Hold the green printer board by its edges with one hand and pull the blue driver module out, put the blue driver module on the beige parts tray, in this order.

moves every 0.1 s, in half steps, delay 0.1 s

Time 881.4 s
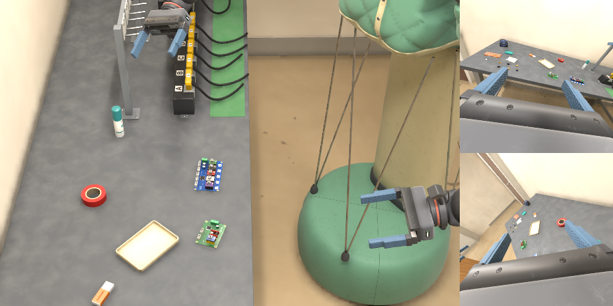C544 R447786636465531411417534544110e473791809 L564804514402520499499499600110e672859607

R503498501 L503498501
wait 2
Re500498496 L502500499e496492501
Re503494497 Le497486508
R502498499e505490496 Le495480510
Re505490496 Le496478512
Re507488497 Le498476511
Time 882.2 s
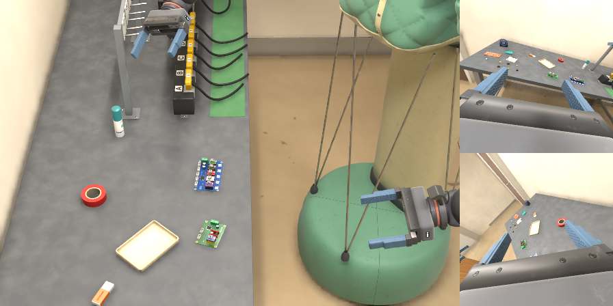C544 R447786636465531411417534544110e474789809 L564804514402519499499499600110e672856609

Re509486496 Le499472513
Re509482496 Le497468516
Re512480498 Le496466519
Re512480498 Le496464519
Re512480498 Le496462517
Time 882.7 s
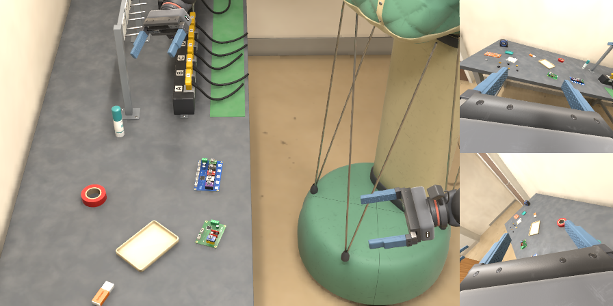C544 R447786636465531411417534544110e477784809 L564804514402519499499499600110e672847614

Re512478498 Le496462517
Re513478495 Le495462515
Re513478495 Le495460515
Re513478495 Le495460515
Re513478495 Le497458514
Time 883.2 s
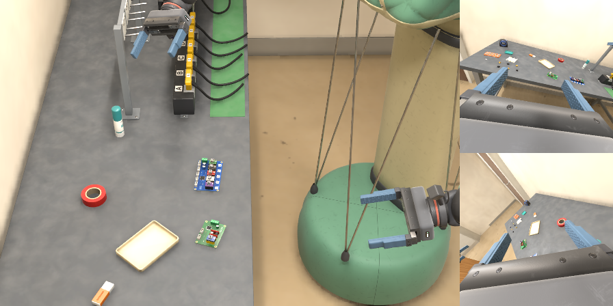C544 R447786636465531411417534544110e481778809 L564804514402519499499499600110e671837619

Re513478495 Le496460512
Re513478495 Le494460513
Re512478493 Le493460511
Re512478493 Le493460511
Re512478493 Le493460509
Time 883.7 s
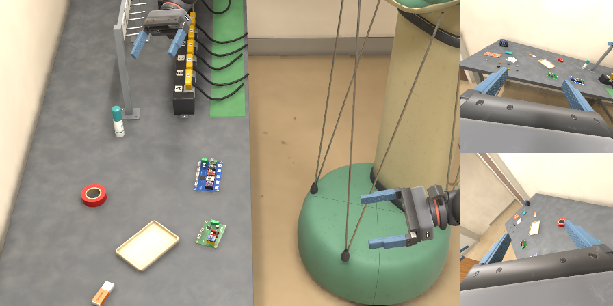C544 R447786636465531411417534544110e486772809 L564804514402519499499499600110e671826624

R504496500e512478493 Le492462507
Re511482494 Le493468505
Re506486493 Le494474502
Re504488494 L502496499e494480502
Re502490495 Le494482500
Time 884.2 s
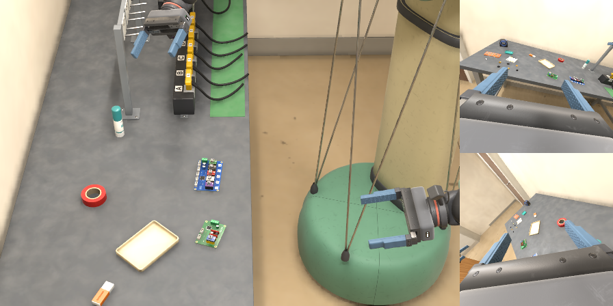C544 R447786636465531411417534544110e489767809 L564804514402519499499499600110e670818626

hold
Re498494494 Le497492497
hold
hold
hold
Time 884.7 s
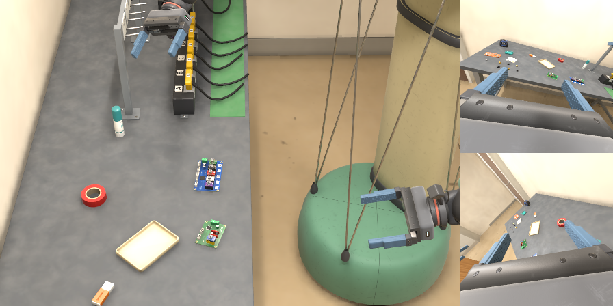C544 R447786636465531411417534544110e489766809 L564804514402520499499499600110e670816626

hold
R510504486503498501500 L489502506499502496500
R518516469503498503500 L473508513499504492500
R528530451506498504500 L450514521497504486500
R538542436508496505495 L435520527497506482487
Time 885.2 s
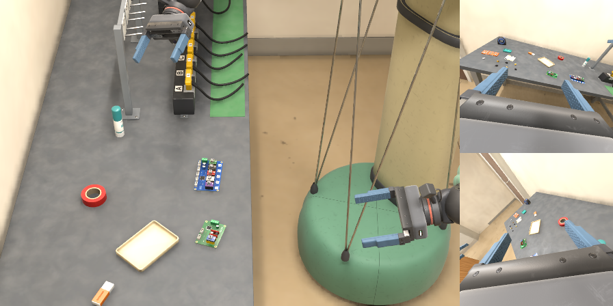C544 R451791629466533412416531544110e489770803 L556807517404527501501500600110e669816625

R542548424510494505500e495550420 L423526534496508478500
R547554416513494506490 L415530536495510476471
R548556413513494506500 L412530538495510476500
R547552416511494507494 L414528537494510474485e453502462
R547556416511494507500 L411532540494510474500
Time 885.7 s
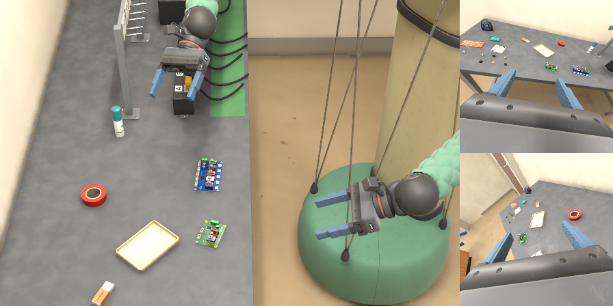C544 R461805609469539414412523542094e489783782 L535814525411545508510502599066e662817617

R543556417511494507495e506538408 L414532539496510474484
R545558416511494507500e506536404 L414534539496510474500
R542558418513494506494e505530406 L417534536494510474485
R542558418512494504500e506528404 L415536536494510474500
R541560416513494506500e507524401 L414536537494510474497
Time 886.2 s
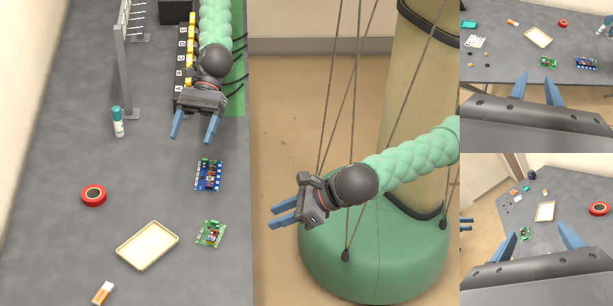C544 R472821587471547416409514539083e492792759 L512824535425565513519503598035e647817608

R538562419511494507500e508520403 L419540535494510474500
R537562417511494507500e511516400 L418544538494510474500
R533564419511494507500e512512401 L424546535495508476500
R531564420511494507497e511508400 L427548534495508476500
R523560431510494505500e511504410 L443544526497508480500
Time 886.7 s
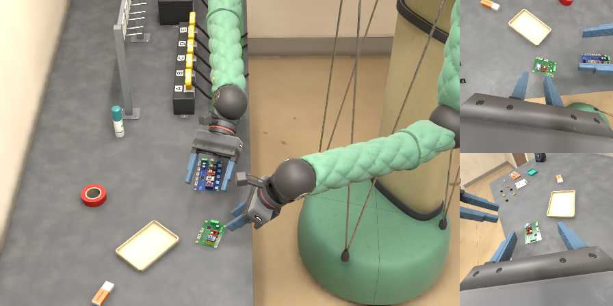C544 R481839565472553420407505535083e496797734 L491837543443580516528502596032e629815601

R515550445510496503497 L460536519496506484500
R510538460508496503500 L475528514498504488500
R505526474 L485522512499502492500
R499516487503498501500 L492514507499502496500
R500510494 L496508506499502498500
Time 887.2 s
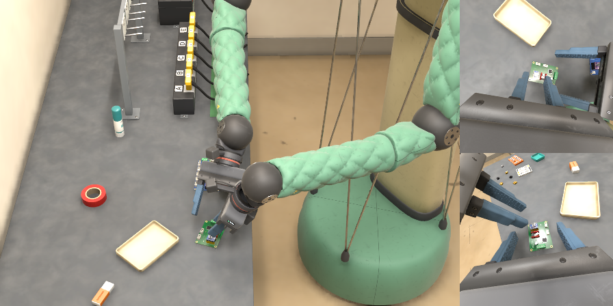C544 R483849554473557422405500533080e498797722 L484845546451586516532500595032e621813599

R499504496 L497502503499502498500
R501504497 L499502503499500498500
L499502503
R503500501
R501498502501500502500
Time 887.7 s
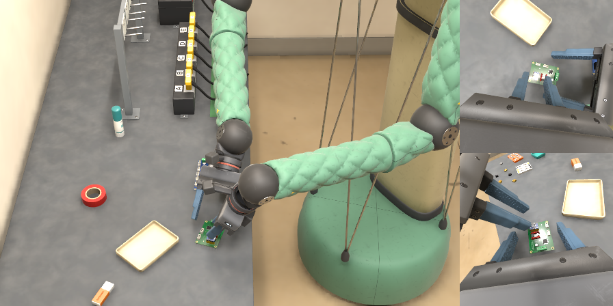C544 R483850553474557422405500532080e498797721 L483847546452586516532500595032e620813598

hold
R501496502500500500500
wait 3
R501494504 L501496504
R502494506 L501494504
L501494504
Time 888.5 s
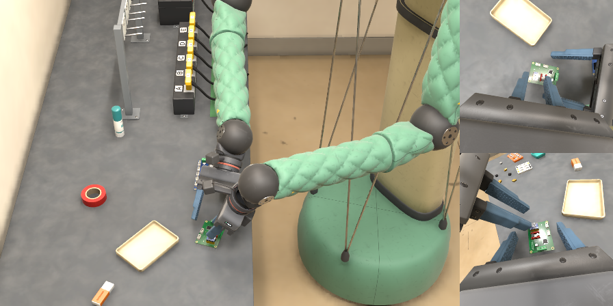C544 R483850553473557423405500532080e498797721 L484846546452586516532500595032e620813599

R501496504
hold
hold
R497508497 L498504505
R495518491500500500493 L494512507500502500497
R494524485 L490520508
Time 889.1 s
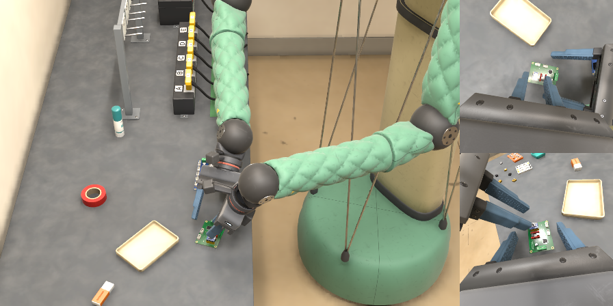C544 R482851553473557423405500532080e499797719 L483847547452586516532500595032e620813599

R493526481500500500491 L488524507
R494522485 L489524506497500499500
R495512491 L493518505
R499504496 L495512504
R500500500500500500460 L497508503
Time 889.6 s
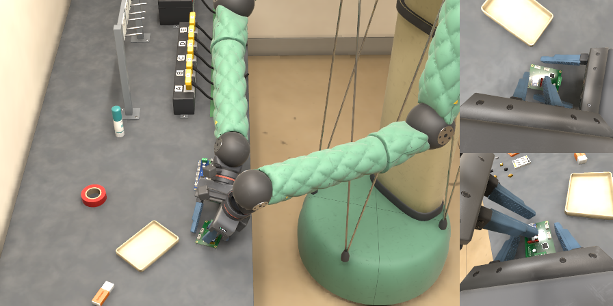C544 R481857549473558423405500532071e500797714 L481853548453587516533500594029e617813600

R501498502500500500460 L499504503
R499498503500500500460
R499498503500500500490 L501498502
R501498502500500500490 L501498502
R501498502500500500490 L501498502500500500472
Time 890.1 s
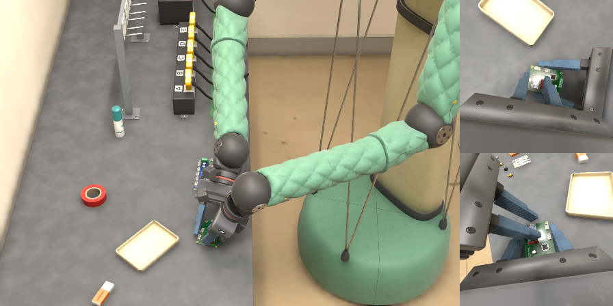C544 R481857548474558423405500532054e500797714 L480855548453587516533500594029e617813600

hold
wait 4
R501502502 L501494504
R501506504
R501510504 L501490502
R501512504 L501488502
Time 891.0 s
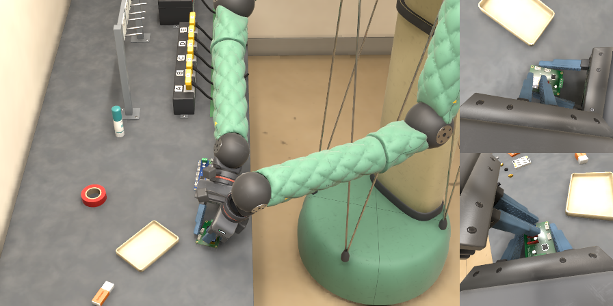C544 R481857548474557422405500532054e500797714 L480855548453587516533500594014e617813600

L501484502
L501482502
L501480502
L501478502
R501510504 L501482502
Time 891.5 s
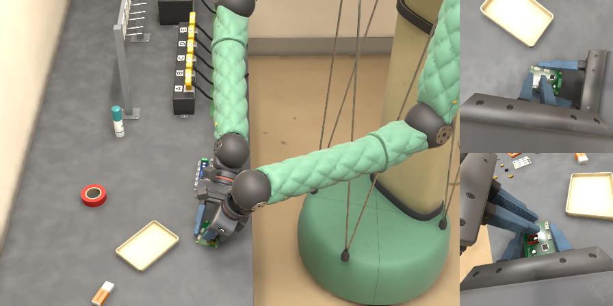C544 R481857549474557422405500532054e500797714 L480852548453587516533500594015e617813600

R501506504e505502490 L500484500
R501502502e503502490 L504476499
R501500502e498498490 L508470499
Re496494489 L509476501
hold
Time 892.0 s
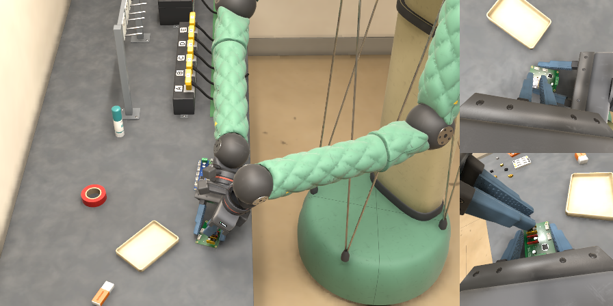C544 R481857548474557422405500532054e501798714 L481847547453587516533500594015e618813599

hold
hold
R501500504500500500514
hold
hold
hold
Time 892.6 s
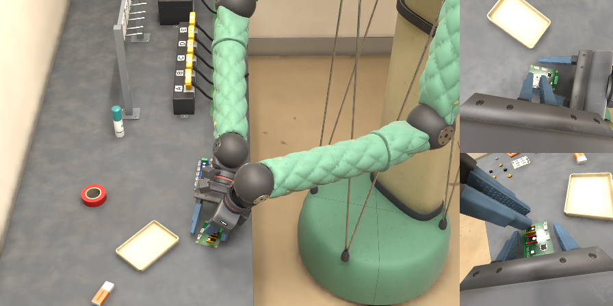C544 R480857549473557422405500532067e501797715 L481847547453587516533500594014e618813599

R506494504 L497490503
R507484508 L488478502
R506470517 L468472499500496500500e460488485
R511458528500500500503 L441474497500492500500
R512454538500500500509 L417482495500486500500
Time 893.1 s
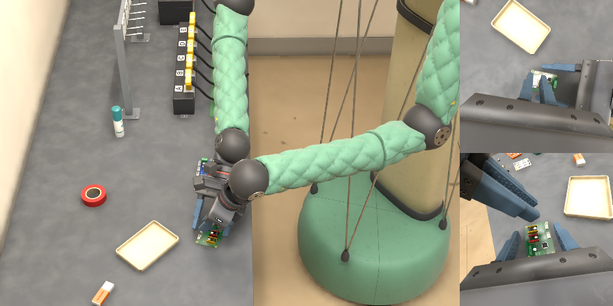C544 R482852552473557423405500532069e499797719 L475843546453587515530500595014e612811598

R514458544 L406494495500480500500
R515464539499500498503 L400506495498476501500
R512474532 L398514492498474501500e400464506
R507482519 L409524492498478501500e408462501
R505492509 L427536494498484501500e422466498
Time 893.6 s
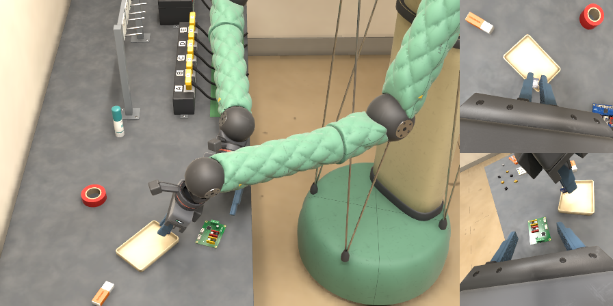C544 R485845560474558423405501533080e497796728 L449846544451587506511500599014e589804599

L452542499e444474498
L474536499498496501500e460480496
L491526499e476486494
L498518501e481488494
L501510502e485490493
